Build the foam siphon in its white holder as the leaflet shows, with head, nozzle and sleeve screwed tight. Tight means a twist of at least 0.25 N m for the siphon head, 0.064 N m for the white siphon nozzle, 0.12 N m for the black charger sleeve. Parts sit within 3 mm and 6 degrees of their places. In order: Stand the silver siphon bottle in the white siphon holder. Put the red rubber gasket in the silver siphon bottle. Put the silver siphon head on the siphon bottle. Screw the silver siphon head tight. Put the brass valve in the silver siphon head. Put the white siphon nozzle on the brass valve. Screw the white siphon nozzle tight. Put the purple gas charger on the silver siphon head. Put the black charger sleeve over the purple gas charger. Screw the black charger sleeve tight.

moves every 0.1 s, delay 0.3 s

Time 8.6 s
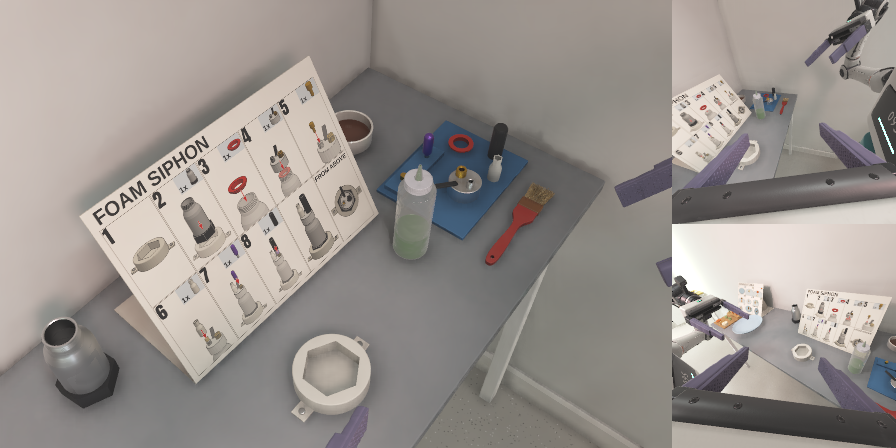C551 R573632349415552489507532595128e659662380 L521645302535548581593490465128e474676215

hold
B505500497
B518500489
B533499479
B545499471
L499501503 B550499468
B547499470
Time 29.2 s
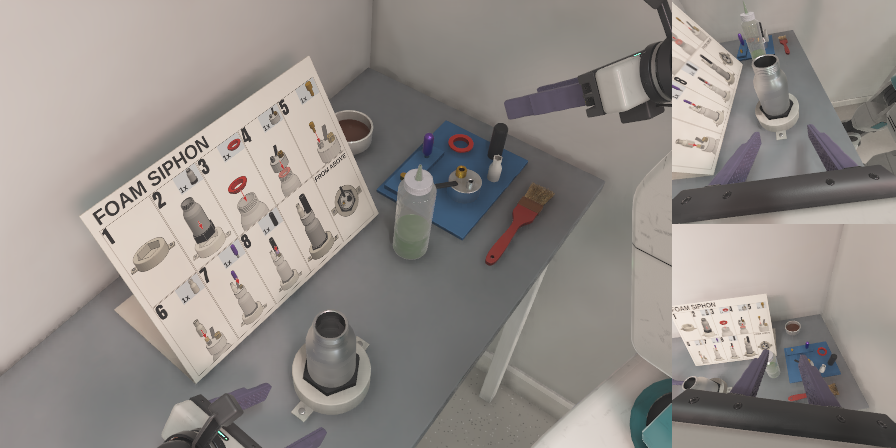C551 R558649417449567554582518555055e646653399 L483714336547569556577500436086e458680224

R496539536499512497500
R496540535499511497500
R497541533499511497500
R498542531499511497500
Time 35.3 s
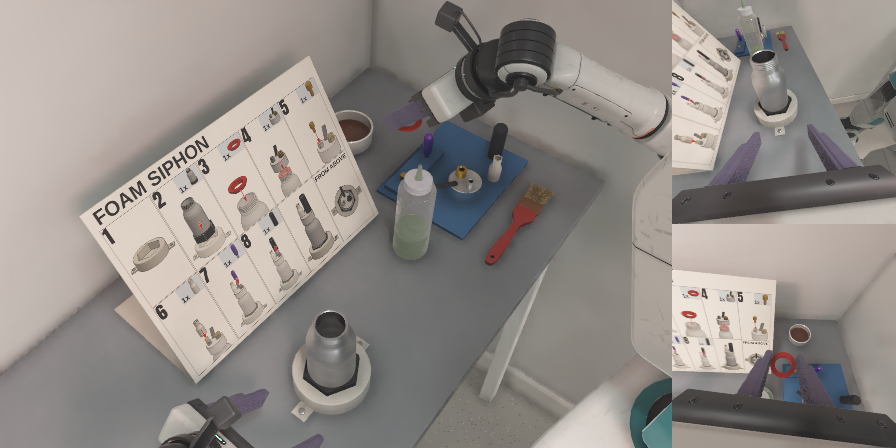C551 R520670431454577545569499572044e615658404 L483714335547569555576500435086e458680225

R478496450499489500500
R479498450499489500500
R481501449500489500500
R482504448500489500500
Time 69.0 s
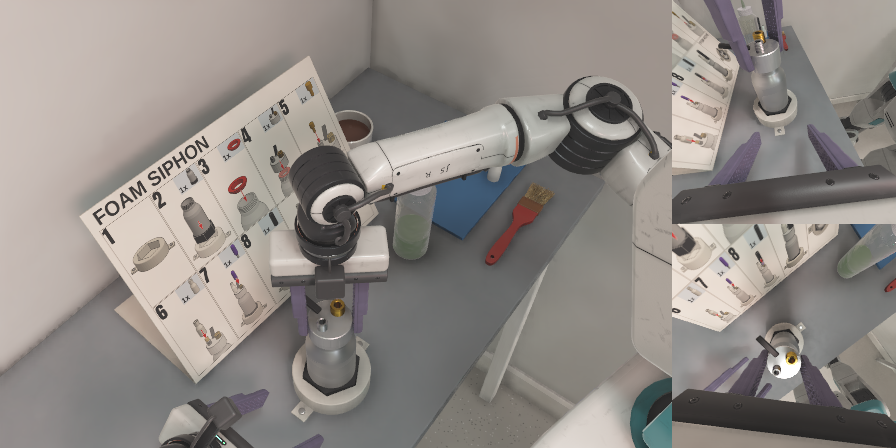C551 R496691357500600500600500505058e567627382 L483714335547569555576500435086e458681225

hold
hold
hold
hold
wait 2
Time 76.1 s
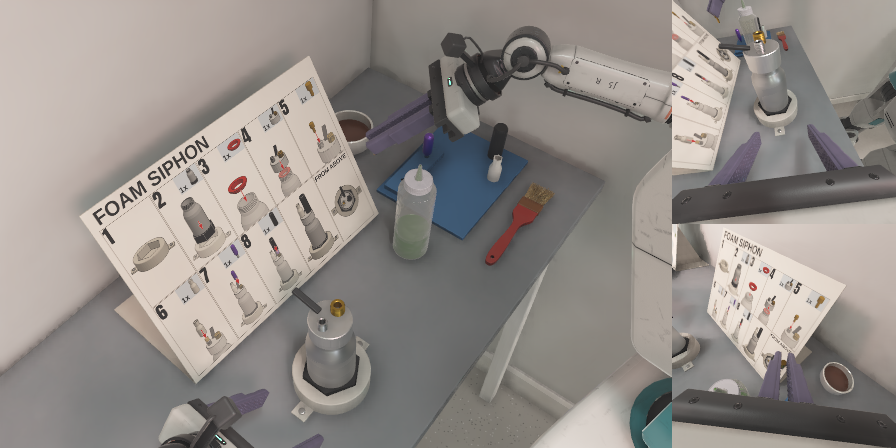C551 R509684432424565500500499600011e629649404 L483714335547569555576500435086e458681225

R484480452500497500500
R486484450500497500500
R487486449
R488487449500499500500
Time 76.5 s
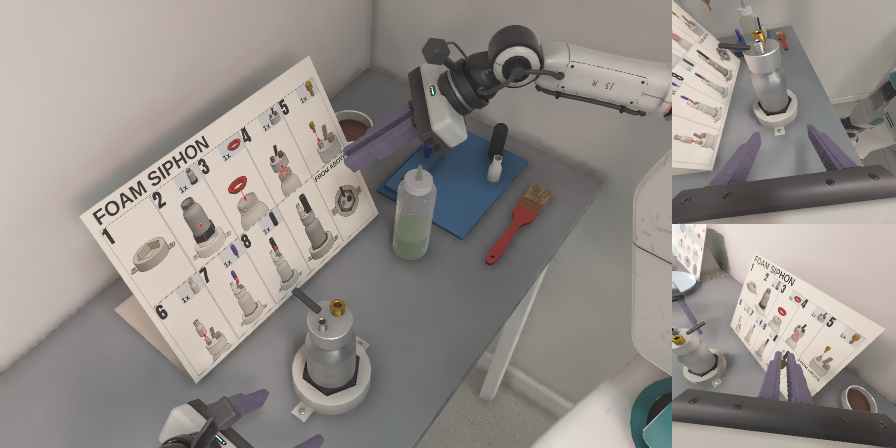C551 R501675412424565496495500600011e625644404 L483714335547569555576500435086e458681225

R489489448500498499500e485484499
R491493447e483483498
R492495447
R493497447
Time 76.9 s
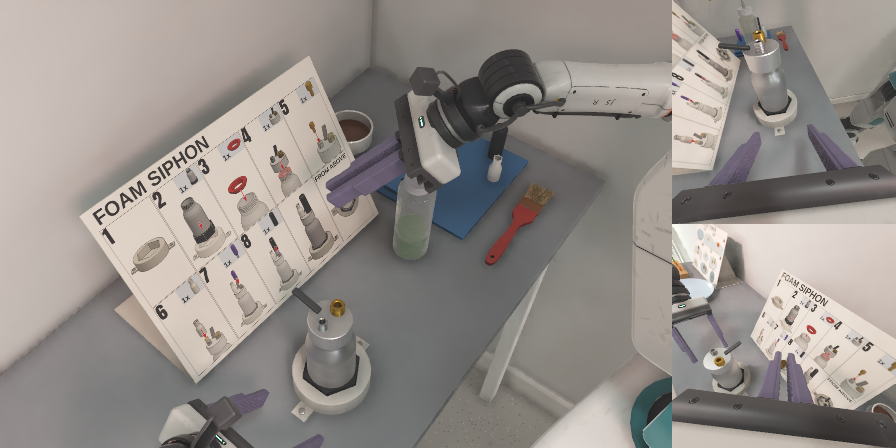C551 R496669388425566495492499600011e620638404 L483714335547569555576500435086e458681225

R494501448499501500500
R496507454499502500500
R497512463500503500500
R498516478
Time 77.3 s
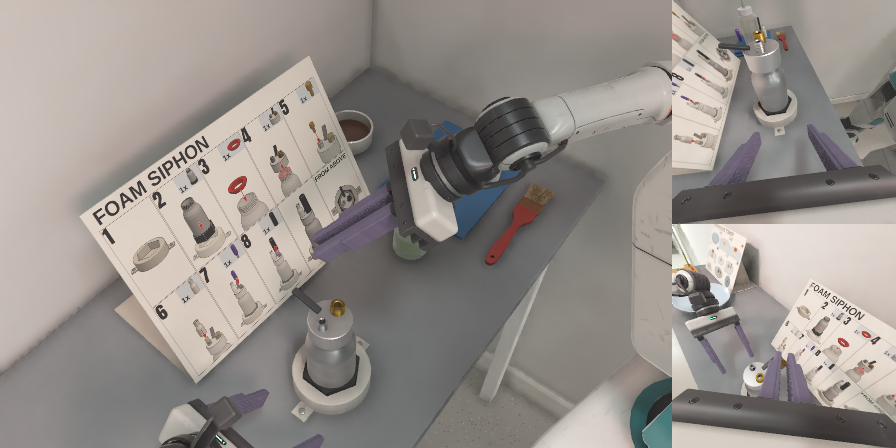C551 R493668365425566495493500600011e610632402 L483714335547569555576500435086e458681225

R500517492499501500500
R501512498
hold
hold
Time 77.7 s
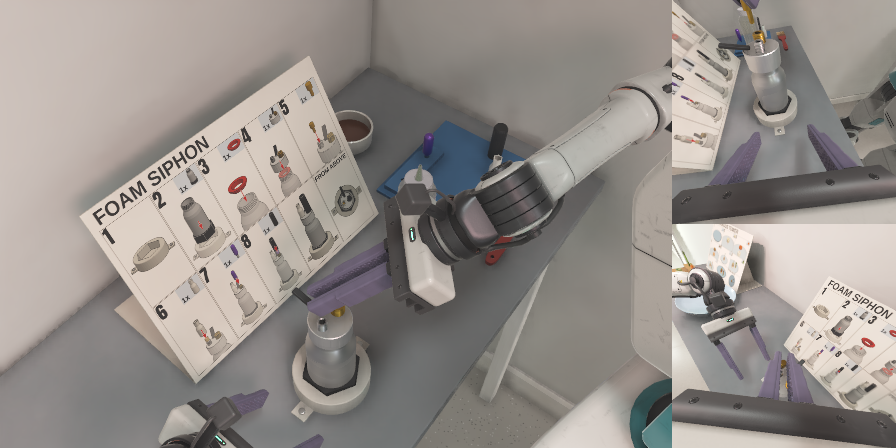C551 R492674354425566497496500600011e602633401 L483714335547569555576500435086e458681225

hold
R499502501
R499504501499500501500
R500506501
R501507500e501500500
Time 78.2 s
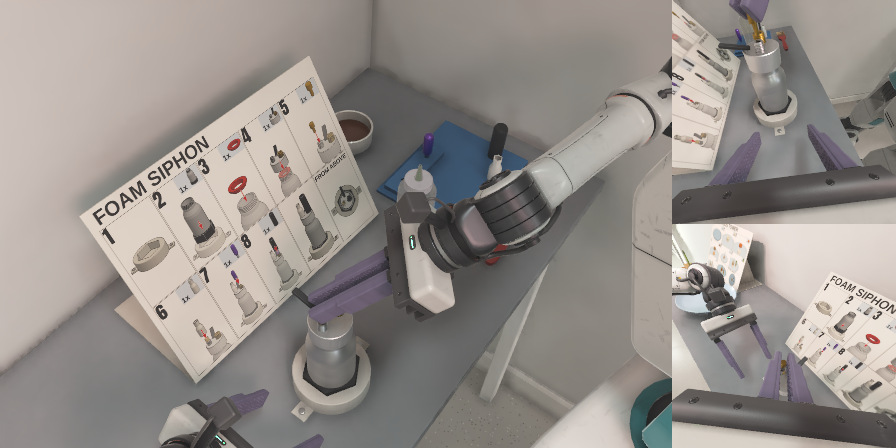C551 R492676354425566497496500600011e602634401 L483714335547569555576500435086e458681225

R500507500
R500507500
R500507500
R500504500
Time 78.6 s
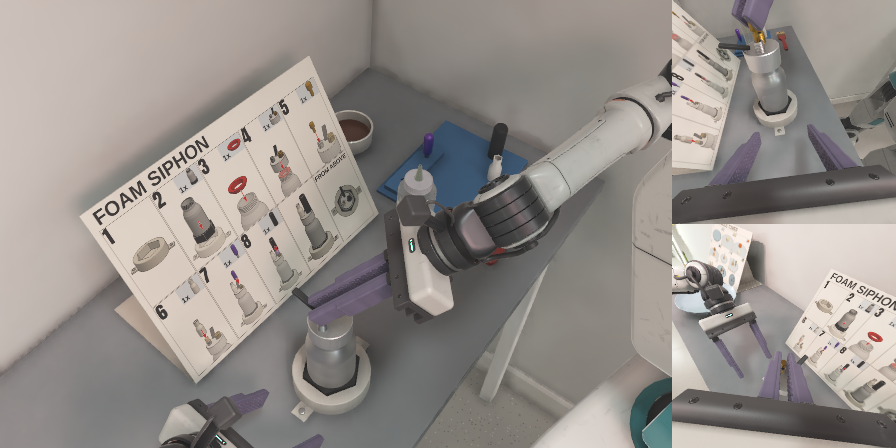C551 R492678354424565496496501600011e603635402 L483714335547569555576500435086e458681225

R500502500
hold
hold
hold
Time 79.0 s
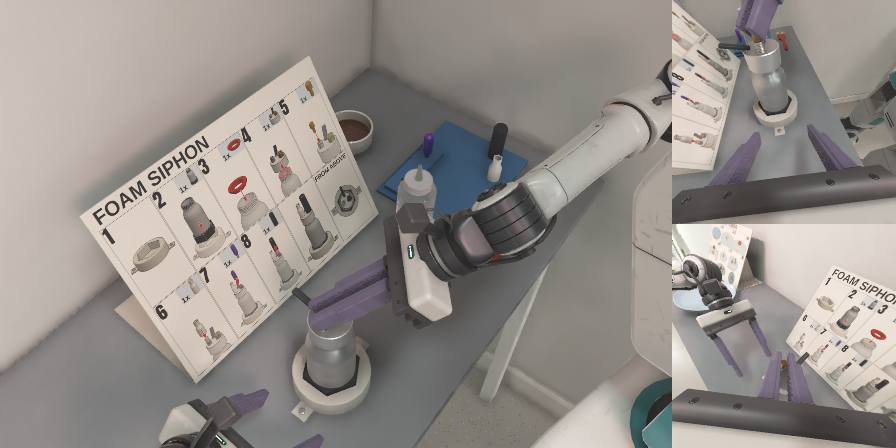C551 R492681354424565496496501600011e603636402 L483714335547569555576500435086e458681225

R500500500500500500514
R500500500500500500509
hold
hold
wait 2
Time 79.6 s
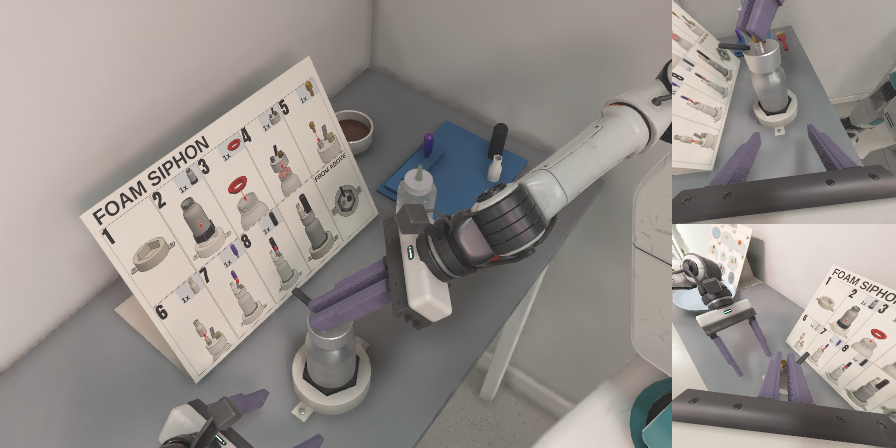C551 R492681354424565496496501600021e603636402 L483714335547569555576500435086e458681225

hold
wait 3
R507494500
R514489500
R516487501502499499500
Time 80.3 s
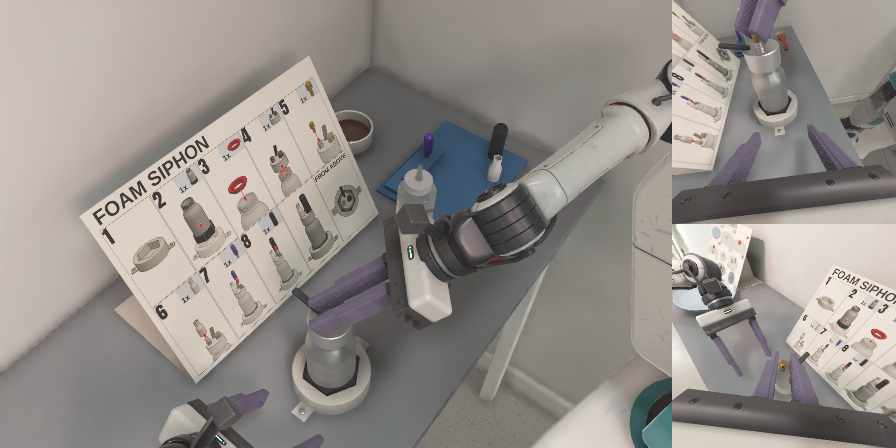C551 R492681354424565496496501600020e603636402 L483714335547569555576500435086e458681225

R517488502503497497500
R522492506506495494500
R528497511509492491516
R533502518511490490500
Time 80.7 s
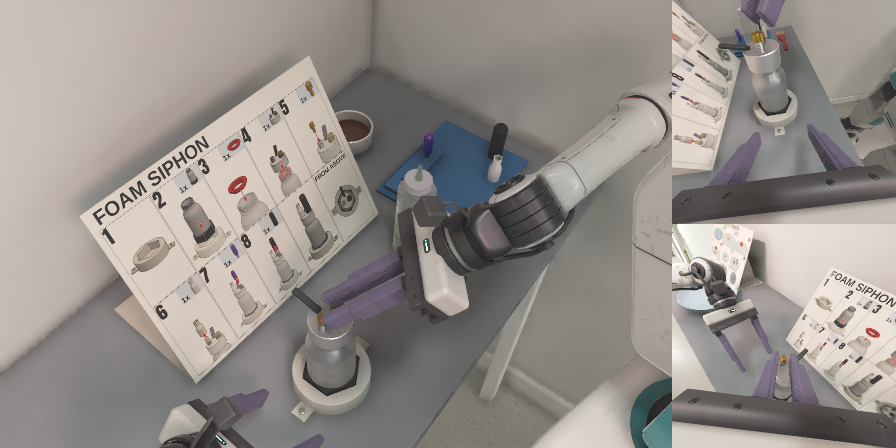C551 R498676355425566497495499600020e609632402 L483714335547569555576500435086e458681225

R536508525510490490500
R537513531509490490500e535502499
R537515536509489490500
R535515538508489490500
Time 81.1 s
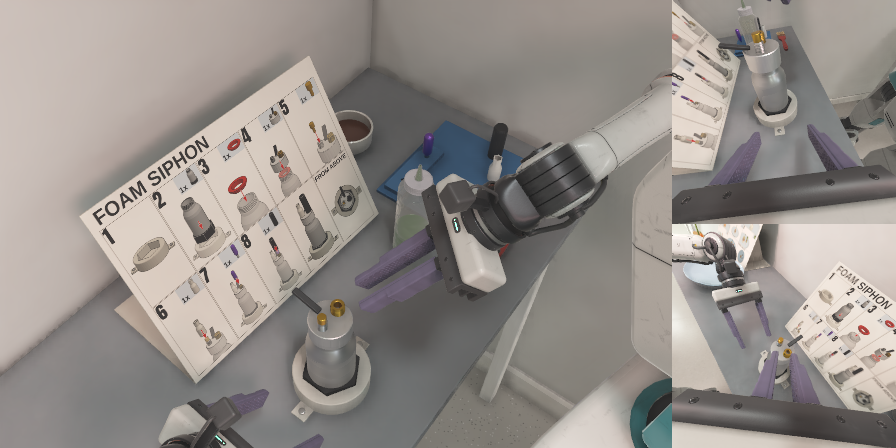C551 R511676361434575498481487597036e621630402 L483714335547569555576500435086e458681225

R533516540507490491500
R531516541507490492500
R530516542506490492500
R529515543506491492500e518505495
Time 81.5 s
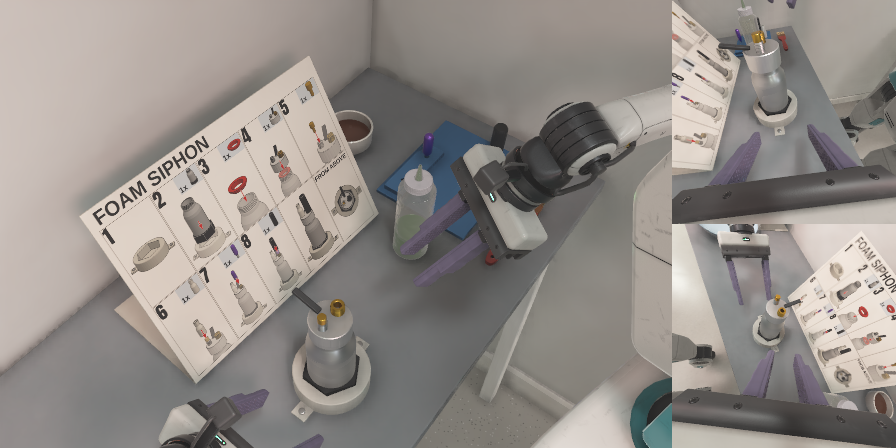C551 R527682377446584498464479591036e636634401 L483714335547569555576500435086e458681225

R528515543506491492500
R526514544506490492500
R526514545505490492500
R525513546505490492500
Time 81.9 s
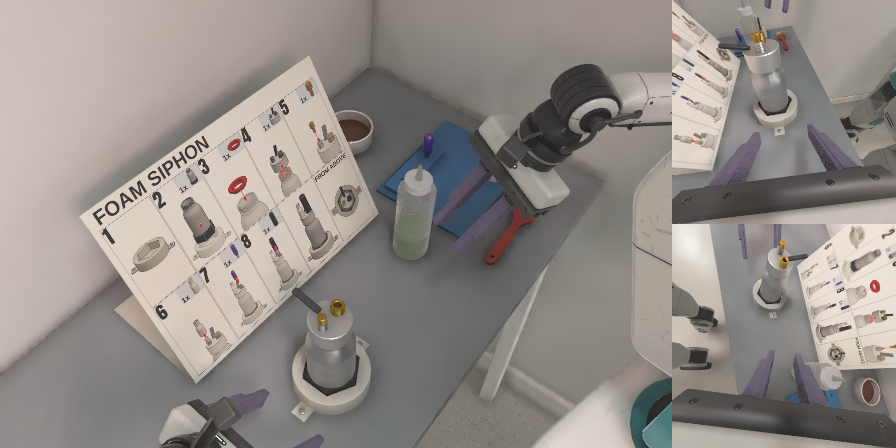C551 R540689396456590498448476582036e645637399 L483714335547569555576500436086e458681225

R523513546505489492500
R522513546504488492500
R522513547504488492500e491499503
R521513547505488492500
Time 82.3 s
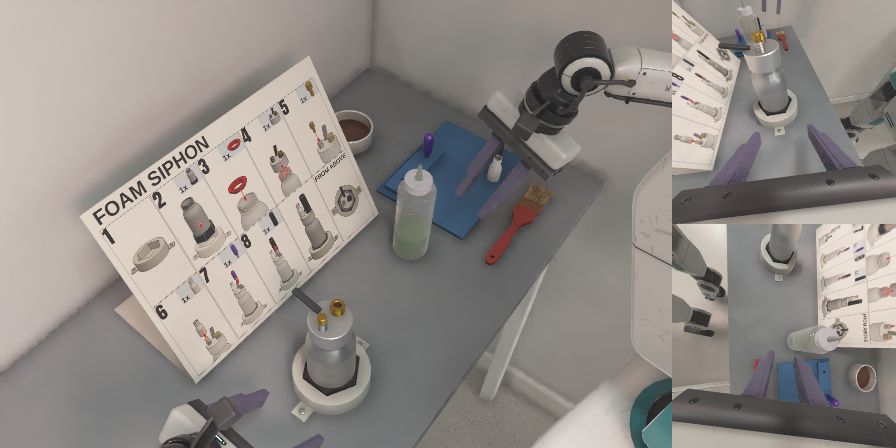C551 R552695416467595498433478571036e645640399 L483714335547569555576500436086e458681225

R519513546505486491500
R517514543504485490500
R515514538504485491500
R512515529503486491500
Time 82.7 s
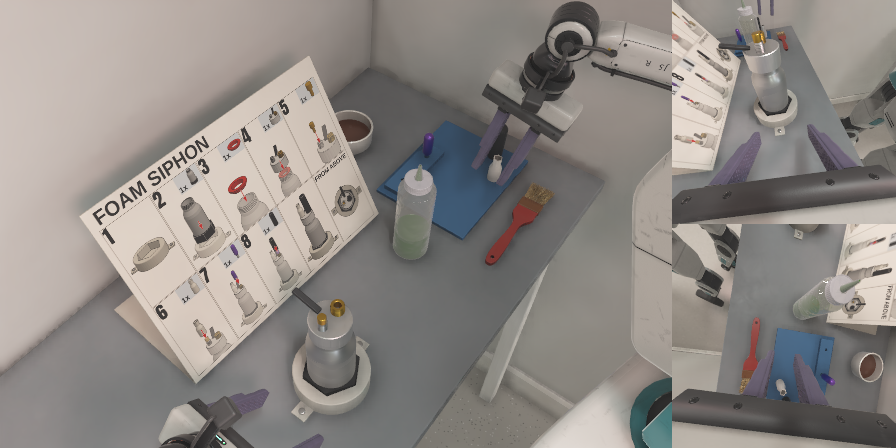C551 R561701437479598498418484555036e639640401 L483714335547569555576500436086e458681225

R508514521503486491500
R504512513502488493500
R502509506502492495500
hold
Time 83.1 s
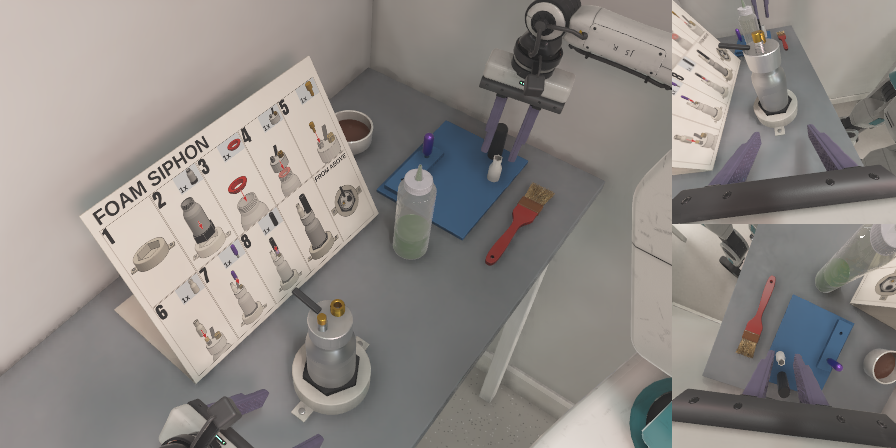C551 R568707452493600498406494535036e627641404 L483714335547569555576500436086e458681225

R500501501501499499500
hold
hold
R499508499
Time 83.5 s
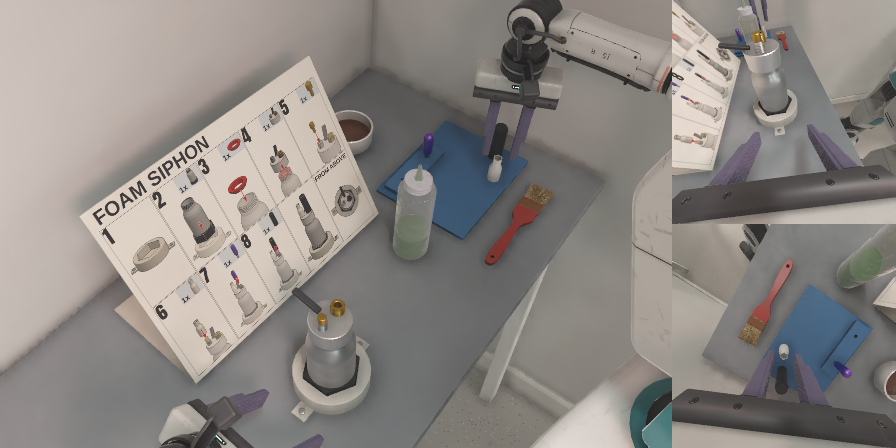C551 R569710454500600500403500525036e624642404 L483714335547569555576500435086e458681225

R499516499
R500521500
R500521500
R500517500
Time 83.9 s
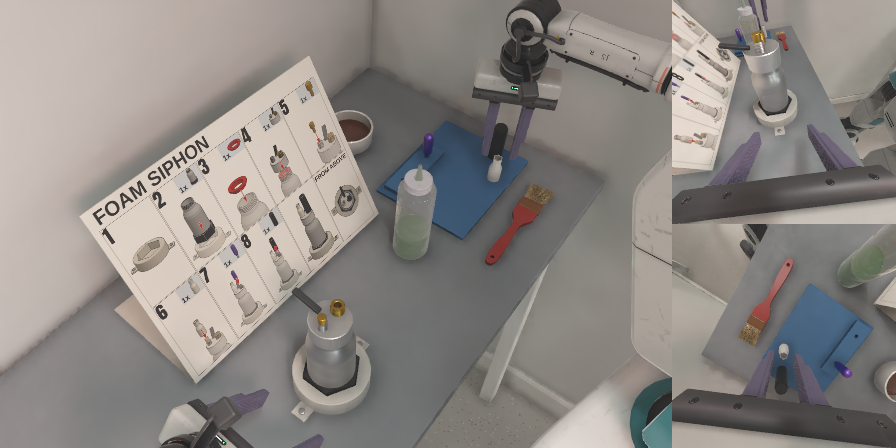C551 R569713454500600500403500525036e624643404 L483714335547569555576500435086e458681225

R500512500
R500507500
hold
hold
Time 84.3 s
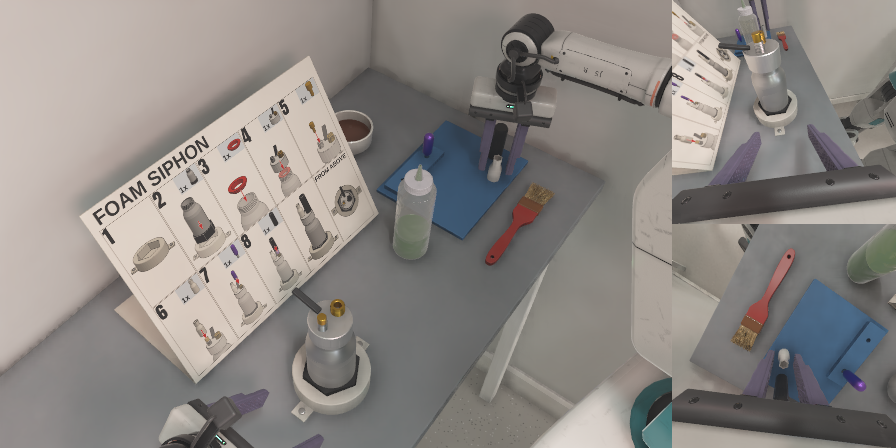C551 R569721454500600500403500525036e624647404 L483714335547569555576500435086e458681225

R500500500500500500480
hold
hold
hold
hold
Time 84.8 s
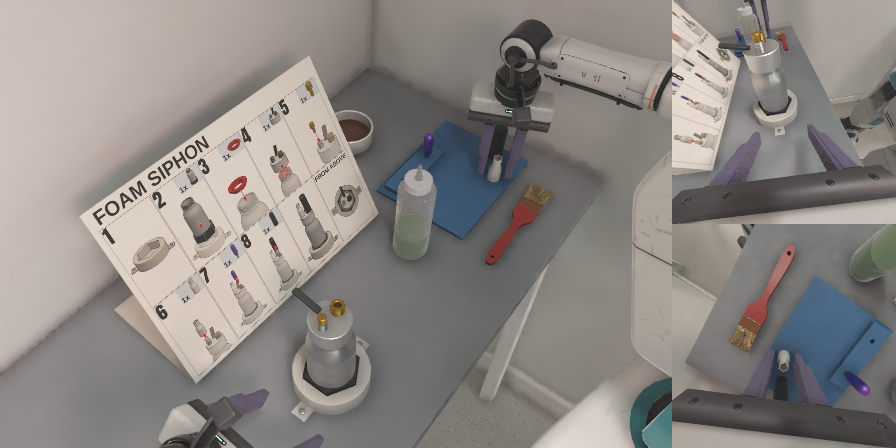C551 R569722454500600500403500525036e624647404 L483714335547569555576500435086e458681225

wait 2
R500499500500500500490
hold
R500500500
hold
R500499500
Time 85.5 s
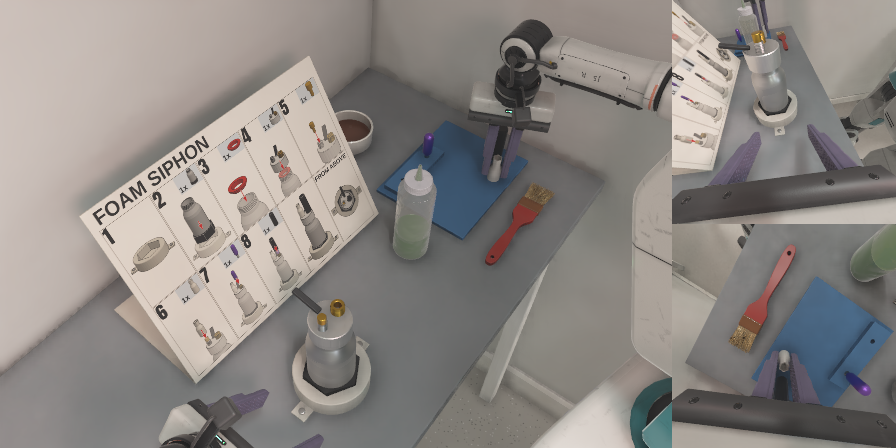C551 R569722454500600500403500525021e624647404 L483714335547569555576500435086e458681225

R500491500500498500500
R499482498500495500500
R495476487500486500500
R491474475500477500500
R486475465500475500500e510487498
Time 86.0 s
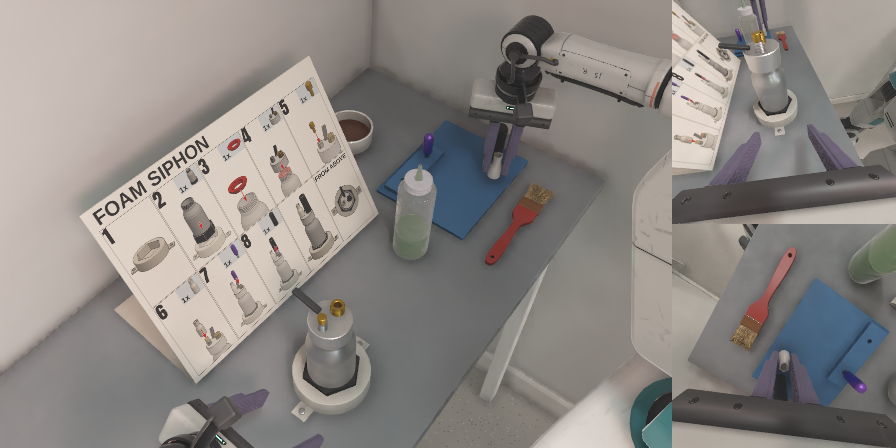C551 R568718454500600500402500521021e625645404 L483714335547569555576500435086e458681225

R482478458499477500500e506486498
R480482456499480499500
R477483455499482499500
R475483455499483500500
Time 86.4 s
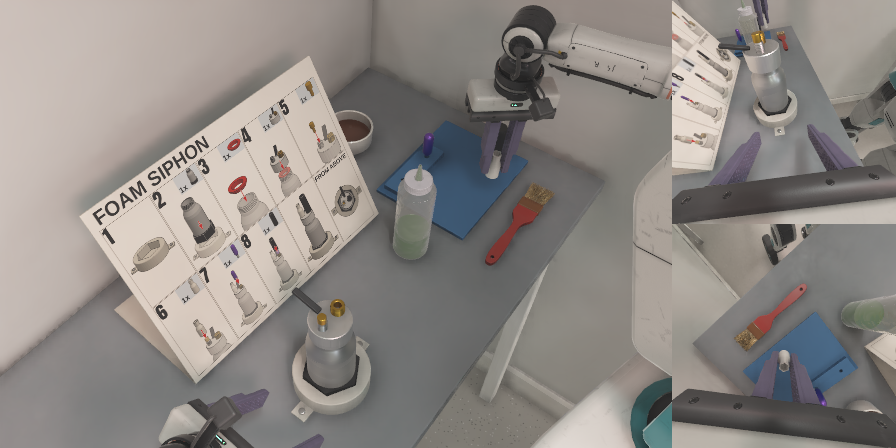C551 R562707439500600501401500485021e629640403 L483714335547569555576500435086e458681225

R475483456499484500500
R475484457499485500500
R473483458499485500500
R472483458499485500500
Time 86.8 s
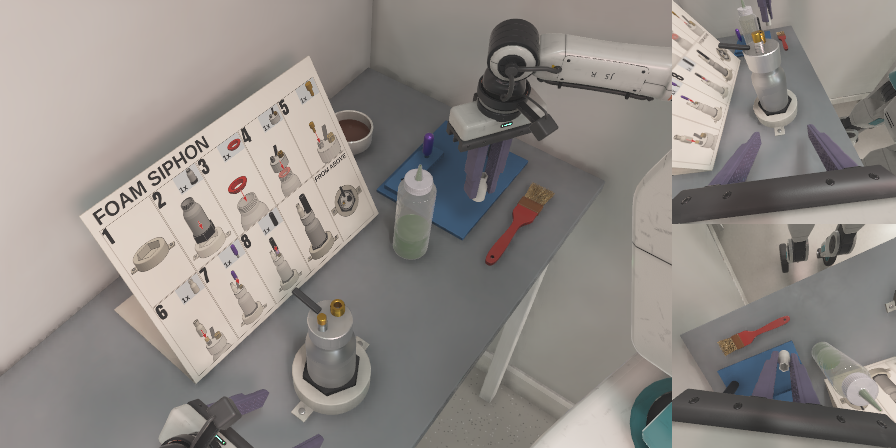C551 R552700419500600501409500460021e625636403 L483714335547569555576500435086e458681225

R471483458499486500500e473487497
R471482460499486500500e470485495
R470481461500486500500
R469481462500485500500
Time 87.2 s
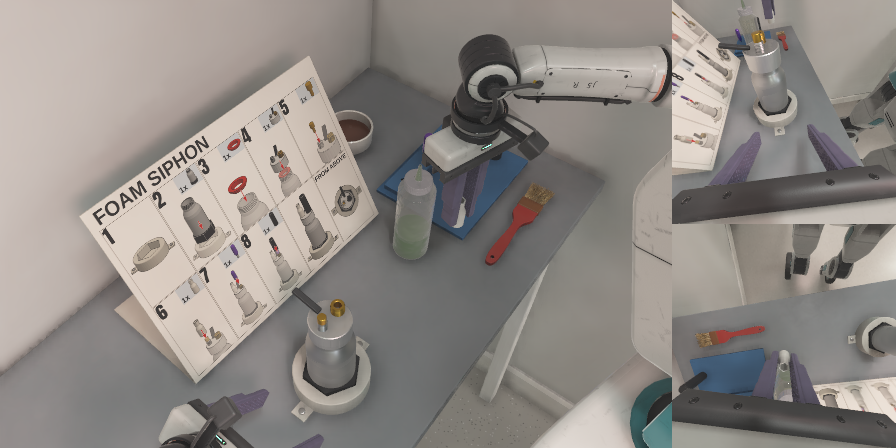C551 R540692401500600500420500440021e614631403 L483714335547569555576500435086e458681225

R468482462499485500500
R467481463499485501500
R467481464500484501500
R466480465500483501500
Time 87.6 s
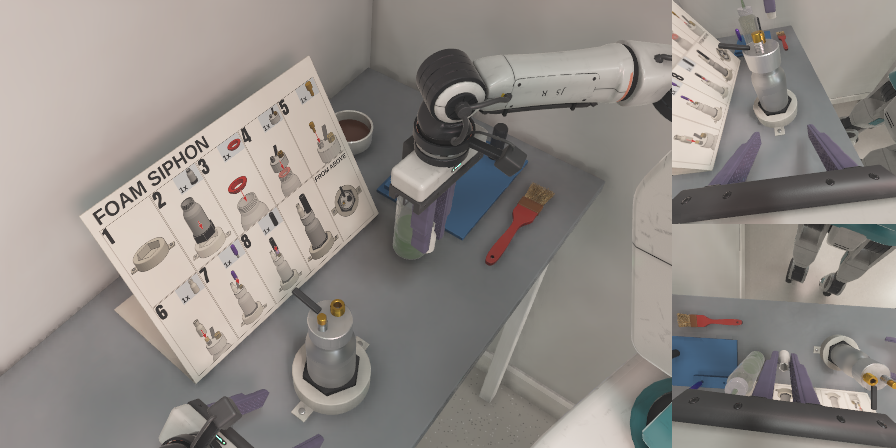C551 R526684383501600500436500423021e598626399 L483714335547569555576500435086e458681225

R465480466500483500500
R464482467500481500500e461487471
R463483468500477501500
R466489473500473501500
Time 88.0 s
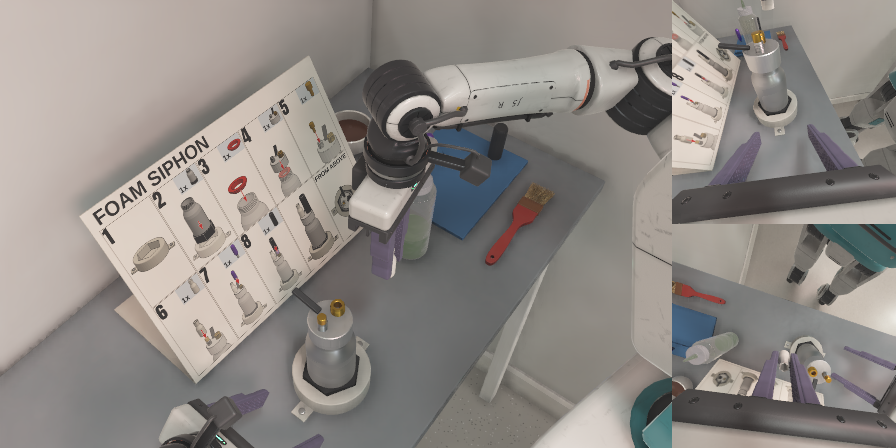C551 R511675367501600500458500409021e580622389 L483714335547569555576500436086e458681225

R471497479500472501500
R483508489500479501500
R494514496500489501500
R499510500500495501500
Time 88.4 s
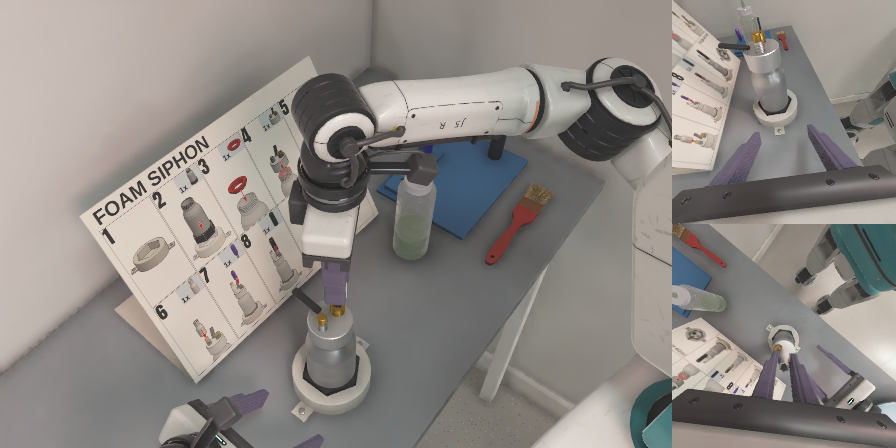C551 R496670355501600500496500400021e565619376 L483714335547569555576500436086e458681225

hold
R500501500
hold
hold
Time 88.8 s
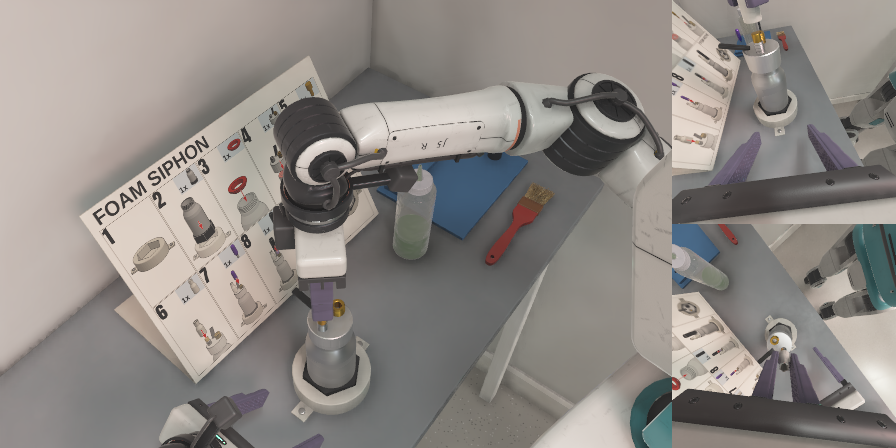C551 R494674354500600500507500400021e564622376 L483714335547569555576500435086e458681225

R500504500
R500508500
R500510500
R500510500
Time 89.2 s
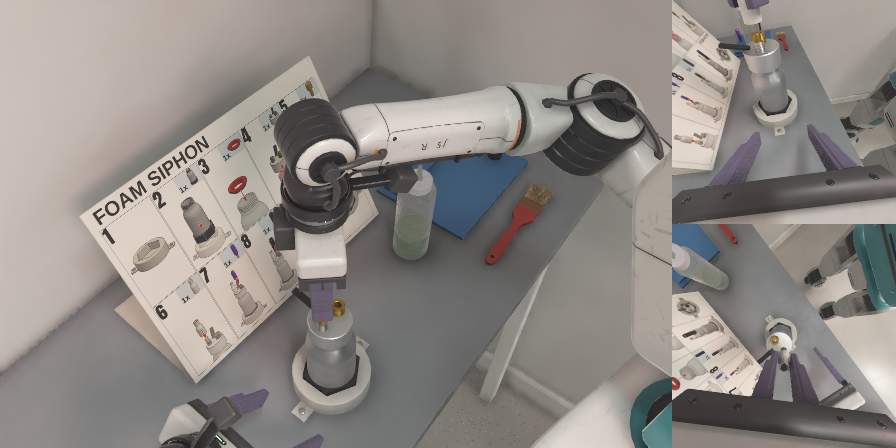C551 R494675354500600500507500400021e564622376 L483714335547569555576500436086e458681225

R500510500
R500509500
R500507501
R500504500
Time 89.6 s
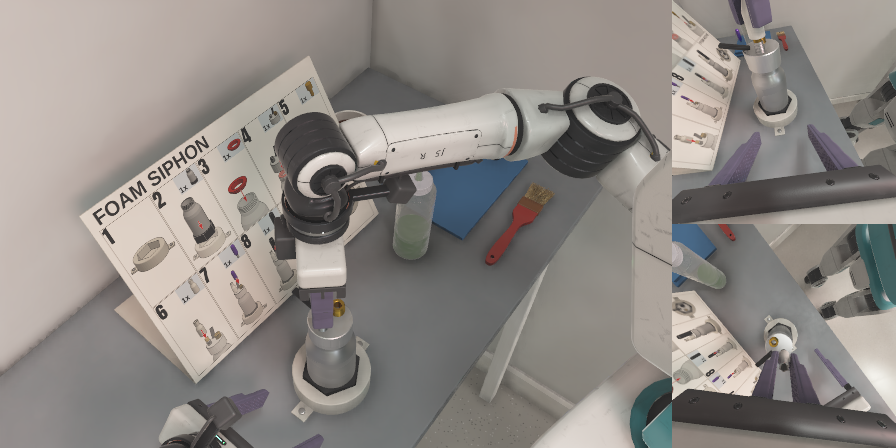C551 R494679354500600500507500400021e564624377 L483714335547569555576500436086e458681225

R500502500
hold
hold
R500501500500523500500
